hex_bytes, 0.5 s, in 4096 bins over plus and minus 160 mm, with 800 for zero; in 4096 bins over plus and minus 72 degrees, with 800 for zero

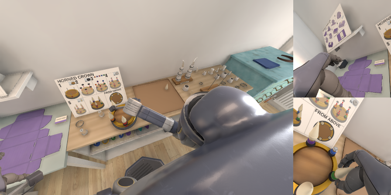R -94 579 350, 0 100 0, -13 0 99, 30, tips 14 23 124, 24 68 125, 6 68 125, -10 43 56, -22 42 51. L -484 432 22, -46 83 33, 67 56 -49, 96, tips 15 12 123, 21 -106 124, 4 -106 125, -13 -107 122, -28 -104 102. Base. Head -37 52. Camera 696, 0 78 62, 100 0 0

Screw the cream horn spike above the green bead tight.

80E8118508057FF5CDAD280080080080080C80080080C8068047E58678007F0844800800800800800800000800800800800800800800800800800800800800800800800800800800800
